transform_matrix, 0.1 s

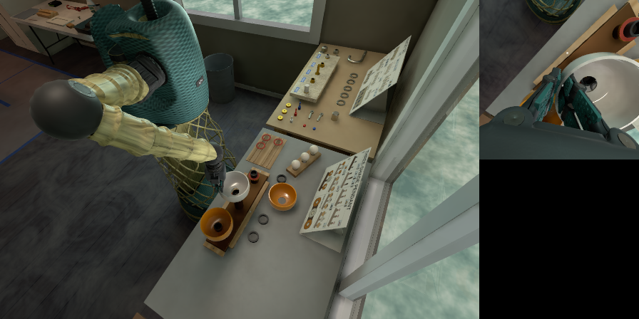R 432 -338 237, -4 -3 -100, 90 43 -5, 8. Base. Camera 828 -752 1144, -33 51 -80, 90 43 -10
matrix: -0.432 0.901 -0.037 0.432 0.902 0.430 -0.034 -0.338 -0.015 -0.048 -0.999 0.237; gripper: 0.008
base: 0.000 0.000 0.000

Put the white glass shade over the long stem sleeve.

matrix: -0.431 0.902 -0.030 0.433 0.902 0.431 -0.019 -0.337 -0.004 -0.035 -0.999 0.234; gripper: 0.000
